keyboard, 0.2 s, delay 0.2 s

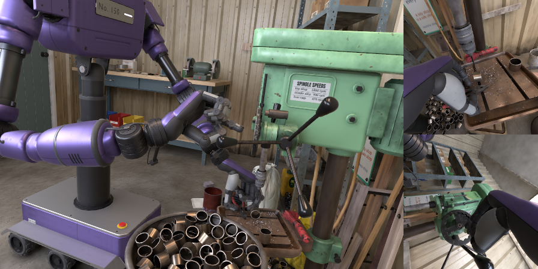R 132 190 852, 98 15 -12, 19 -74 65, 0, tips 37 77 140, 30 83 218, 11 76 130, -17 70 116, -39 68 105. L 233 608 1056, 5 95 -32, -99 0 -15, 20, tips 29 -49 196, 30 -114 198, 11 -76 130, -17 -70 116, -37 -68 104. Camera 612, 2 25 97, 100 -9 0

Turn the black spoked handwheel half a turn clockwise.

R> d14 f6 s6 L> x8 index 1 2 0
